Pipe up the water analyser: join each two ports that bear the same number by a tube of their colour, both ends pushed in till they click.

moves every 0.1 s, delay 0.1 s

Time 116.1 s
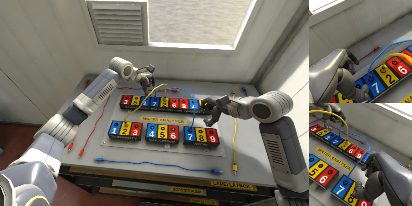C547 R547608329466594498492500600018t517524607i517569607m507544574r490540566l479539560e598614257 L495617379533594491473500404039t515490615i515416615m506457574r490460566l478460559e421595303

R495462491500499499500 L494467500
R484476484500499498500 L494466501
R474488478500499498500 L494466500
R465499473500499498500e503487511 L493468499
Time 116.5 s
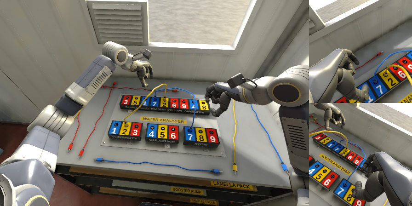C547 R547592327467594497492500600018t517524607i517569607m507544574r490540566l479539560e603602267 L493605380533594491473500404039t515490615i515416615m506457574r490460566l479461560e419587306

R458506470500499498500e503485512 L492470497500501500500
R456509468500499498500e500481518 L488475493500503500500
R457511467500499497500e498474525 L485480489500505500500
R461514470500499497500e493476527 L481487484500507500500
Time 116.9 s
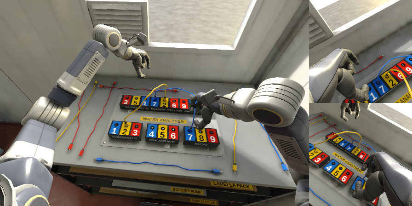C547 R528593313471596497490500600018t517524607i517569607m507544574r490540566l479539560e604595274 L489590379532594490471500404039t515490615i515416615m506457574r490460566l479461560e418581308

R466518475e485490523 L478492479500508500500
R474525480500499499500e485505512 L476495477499509500500
R482532484e490515499 L476495476499509500500
R489537489e498521487 L477495476500509500500
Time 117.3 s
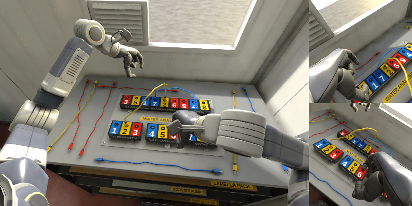C547 R515600303474596497489500599018t517524607i517569607m507544574r490540566l479539560e599590283 L481586372531594487462500407039t515490615i515416615m506457574r490460566l479461560e411581304

R493541492e504523479 L478495476500510500500
R495542493e506523475 L477495476500510500500
R495542493e504523473 L477496476500509500500
R495537494 L480496478499508500500
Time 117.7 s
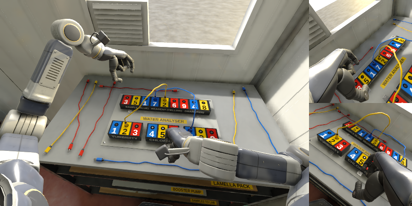C547 R510619299474597497489500599017t517524607i517569607m507544574r490540566l479539560e599599276 L469584360529594483448500415039t515490615i515416615m506457574r490460566l479461560e404584298

R496531495 L483497482499507500500
R498523496 L488498487500505500500
R499515497 L492498491500503500500
R500506498 L497499495499502500500
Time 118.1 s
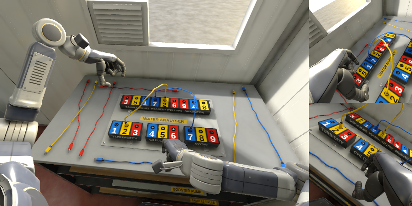C547 R508633297474597497489500599017t517524607i517569607m507544574r490540566l479539560e601605268 L461583353527594480439501420039t515490615i515416615m506457574r490460566l479461560e400586294

hold
R500500499
hold
L500499499
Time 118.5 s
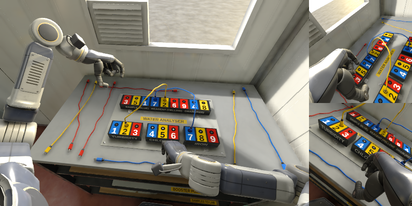C547 R508635296474597497489500599017t517524607i517569607m507544574r490540566l479539560e601606267 L460583352527594478438500422039t515490615i515416615m506457574r490460566l479461560e400586294

hold
R499501499t500504500i500495500
R497504499
R494508498t500504500
R491512498t500503500i500498500
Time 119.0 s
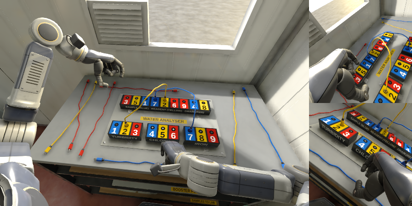C547 R507637296474597497489500599012t517527607i517565608m507544574r490540566l479539560e600606268 L460582352527594478438500422039t515490615i515416615m506457574r490460566l479461560e400586294

R489516498
R488518498t500498500e491506503
R491517498t501502498i501495498m500500499r500500499l500500499
R495513498t500501500i500499500m499500500r500500501l501500500
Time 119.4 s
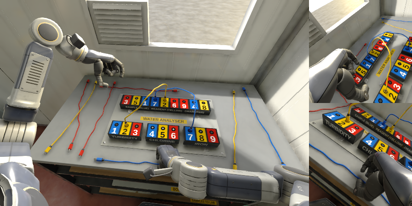C547 R502643296474597497489500599010t517529607i518564608m507544574r490540566l479539560e596609268 L460582352527594478438500422039t515490615i515416615m506457574r490460566l479461560e400586294

R498509499t501504499i501496499m500500499r500500499l500500499
R500505500t500500501i500502501m500500501r500500501l500500501
R501502499
R501502499
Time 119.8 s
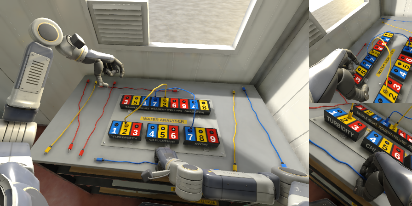C547 R501647296474597497489500599006t518531606i518561607m506544574r490540565l479539559e595610268 L460582352527594478438500422039t515490615i515416615m506457574r490460566l479461560e400586294

hold
Ri499501501
Rt499498502
Rt499504501i500496501
hold
Ri501495500
Rt500503500i501495500
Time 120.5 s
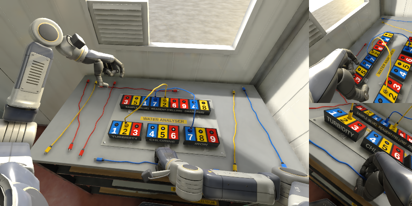C547 R501647296474596497489500599005t518532606i518561608m506544575r490540566l478539560e595610268 L460583352527594478438500422039t515490615i515416615m506457574r490460566l479461560e400586294

Ri501495500
Rt500498500i500495500
Rt500496500i500496500
Ri500496500
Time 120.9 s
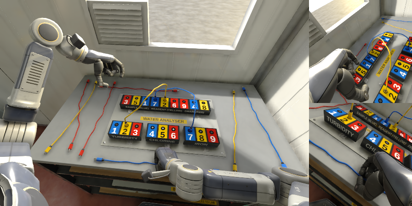C547 R501647296474597497489500599000t518536606i519554607m506544575r490540566l478539560e595610268 L460583352527594478438500422039t515490615i515416615m506457574r490460566l479461560e400586294

Ri500496500
hold
Ri500497500
Rt500501501i500499500m500500499r500500499l500500499
